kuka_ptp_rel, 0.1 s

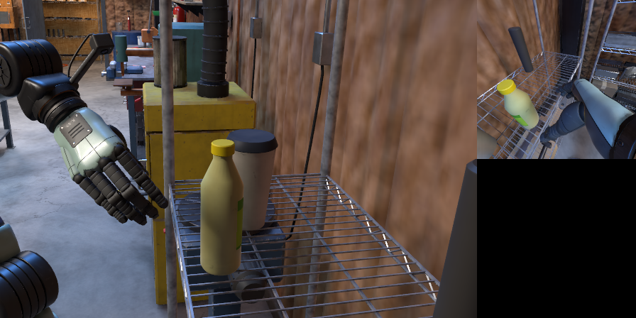R joints 40 -39 -1 110 0 57 53, 269 -171 150, 62 10 -78, 16 -99 0, 94, tips 15 -8 124, 21 101 126, 4 102 125, -13 102 122, -28 100 105. Camera 265 -751 404, 21 92 -34, 98 -21 3

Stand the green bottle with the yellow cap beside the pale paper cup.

PTP_REL {A1 0.25, A2 0.47, A3 0.88, A4 0.32, A5 0.00, A6 -0.77, A7 0.71}
GRIP(92.3)
SET_thumb({thumb_x -0.1, thumb_y 2.9, thumb_z 0.3})
SET_index({index_x 0.0, index_y -2.0, index_z -0.2})
SET_middle({middle_x 0.0, middle_y -2.6, middle_z 0.0})
SET_ring({ring_x 0.0, ring_y -2.1, ring_z 0.1})
SET_little({little_x 0.1, little_y -2.1, little_z 0.8})
